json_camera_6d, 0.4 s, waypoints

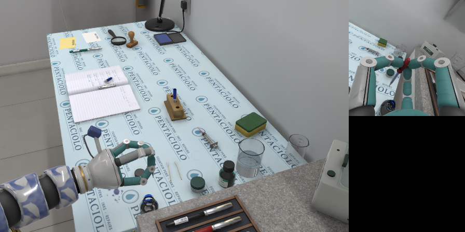R -48 86 741, 88 -28 37, 47 57 -68, 9, tips 0 -16 132, 10 6 131, -8 6 131. Camera 723, 0 -79 -62
{"arm": {"position": [-0.048, 0.086, 0.741], "rotation": [0.019, -0.772, -0.635, 0.466, 0.569, -0.677], "gripper": 0.009, "thumb": [0.000, -0.016, 0.132], "index": [0.010, 0.006, 0.131], "middle": [-0.008, 0.006, 0.131]}}

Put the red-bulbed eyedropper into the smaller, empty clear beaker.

{"arm": {"position": [-0.025, -0.036, 0.849], "rotation": [-0.040, -0.714, -0.699, 0.654, 0.510, -0.559], "gripper": 0.005, "thumb": [0.000, -0.014, 0.131], "index": [0.008, 0.005, 0.130], "middle": [-0.007, 0.005, 0.130]}}
